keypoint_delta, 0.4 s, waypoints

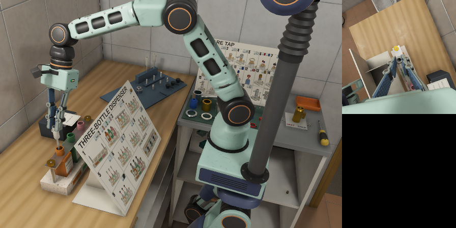R -331 620 804, -14 94 -32, -92 0 40, 17. Base. Camera 1722, 4 57 82, 100 -7 0

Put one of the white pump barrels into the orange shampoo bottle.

R500532500485501506514500493 B500500500
